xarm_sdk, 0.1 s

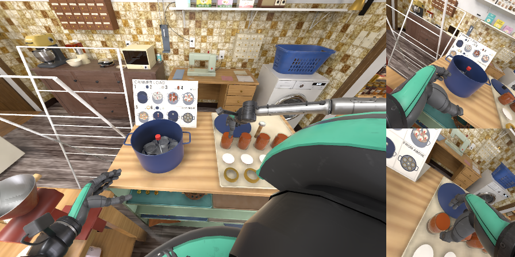R 392 -462 139, 5 3 -100, 77 -63 2, 72, tips 15 3 124, 24 90 125, 6 90 125, -10 40 66, -21 39 59. L 355 57 174, 13 -87 -47, -99 -14 -1, 90, tips 15 6 124, 21 -99 126, 4 -100 125, -12 -100 122, -28 -100 105. Base. Head -32 42. Camera 77 -44 599, 62 -39 -68, -52 -85 1
right.set_servo_cartesian([392.2, -461.7, 139.0, 179.0, -2.9, 50.7])
right.set_gripper_position(637)
right.move_thumb(14.9, 3.4, 124.3)
right.move_index(23.8, 90.3, 125.0)
right.move_middle(6.4, 90.3, 125.1)
right.move_ring(-9.7, 39.9, 66.4)
right.move_little(-21.4, 39.4, 59.3)
left.set_servo_cartesian([355.4, 57.2, 173.8, -178.8, -61.9, -83.2])
left.set_gripper_position(798)
left.move_thumb(15.2, 5.9, 124.0)
left.move_index(21.0, -99.0, 125.6)
left.move_middle(4.1, -99.5, 125.3)
left.move_ring(-12.4, -100.0, 121.6)
left.move_little(-28.0, -99.6, 104.8)
base.move(0.0, 0.0, 0.0)
head.move(-31.5, 42.3)

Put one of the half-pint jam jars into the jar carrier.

right.set_servo_cartesian([391.7, -462.6, 132.7, 179.0, -2.9, 50.7])
right.set_gripper_position(638)
right.move_index(23.8, 90.5, 125.0)
right.move_middle(6.4, 90.5, 125.1)
right.move_little(-21.6, 39.3, 59.8)
left.set_servo_cartesian([355.6, 57.4, 173.7, -178.8, -61.8, -83.2])
left.move_thumb(15.4, 5.9, 124.0)
left.move_index(21.0, -99.2, 125.6)
left.move_middle(4.0, -99.7, 125.2)
left.move_ring(-12.5, -99.8, 121.6)
left.move_little(-28.1, -99.3, 104.4)
